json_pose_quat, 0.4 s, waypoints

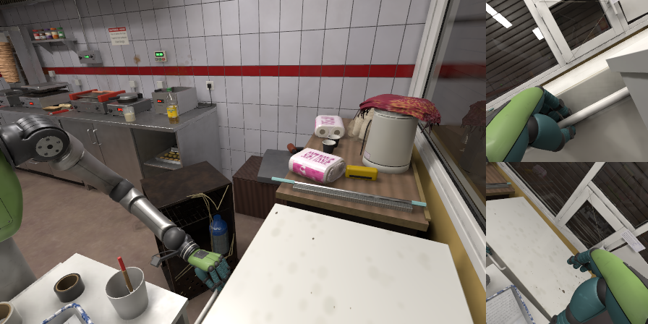R 462 0 1470, 0 0 -100, 88 47 0, 96, tips 15 -12 123, 21 106 124, 4 106 125, -13 107 122, -28 104 102. L 519 384 796, 62 -9 -78, -78 -15 -61, 0, tips 15 -41 123, 22 -57 126, 3 -48 123, -12 -50 121, -24 -59 110. Camera 891 57 1459, -56 70 -44, 80 60 -4
{"right": {"position": [0.462, 0.000, 1.470], "rotation": [0.001, -0.515, -0.857, 0.000], "gripper": 0.096, "thumb": [0.015, -0.012, 0.123], "index": [0.021, 0.106, 0.124], "middle": [0.004, 0.106, 0.125], "ring": [-0.013, 0.107, 0.122], "little": [-0.028, 0.104, 0.102]}, "left": {"position": [0.519, 0.384, 0.796], "rotation": [0.184, -0.706, 0.624, -0.280], "gripper": 0.000, "thumb": [0.015, -0.041, 0.123], "index": [0.022, -0.057, 0.126], "middle": [0.003, -0.048, 0.123], "ring": [-0.012, -0.050, 0.121], "little": [-0.024, -0.059, 0.110]}}

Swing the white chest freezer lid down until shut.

{"left": {"position": [0.517, 0.383, 0.797], "rotation": [0.184, -0.707, 0.623, -0.281], "gripper": 0.033, "thumb": [0.015, -0.022, 0.124], "index": [0.021, -0.075, 0.124], "middle": [0.003, -0.072, 0.123], "ring": [-0.013, -0.076, 0.121], "little": [-0.027, -0.073, 0.109]}}
